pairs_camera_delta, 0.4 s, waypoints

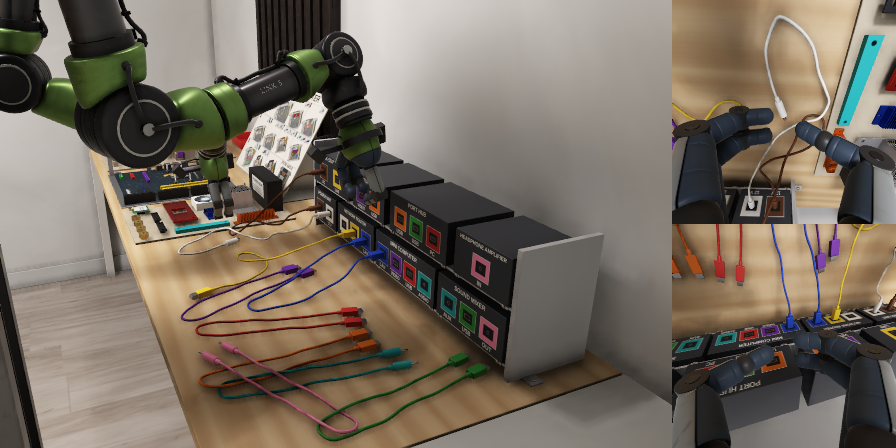R 46 -42 1044, 9 78 62, -46 -52 72, 19, tips 0 -18 129, 12 18 131, -12 18 131. L -249 -19 1325, 6 92 38, -36 -33 87, 21, tips 0 20 129, 12 -19 131, -12 -19 131. Base. Camera 1305, 0 -93 -36

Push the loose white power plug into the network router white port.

R: position x=+0 y=+0 z=+0 grip=-1 thumb thumb_x=+0 thumb_y=+0 thumb_z=+0 index index_x=+0 index_y=+0 index_z=+0 middle middle_x=+0 middle_y=+1 middle_z=+0 | L: position x=+15 y=-4 z=+7 rotation rx=+0.0 ry=-4.7 rz=-1.7 thumb thumb_x=+0 thumb_y=+0 thumb_z=+0 index index_x=+0 index_y=+0 index_z=+0 middle middle_x=+0 middle_y=+0 middle_z=+0 | base forward=+0 left=+0 turn_left=+0.0
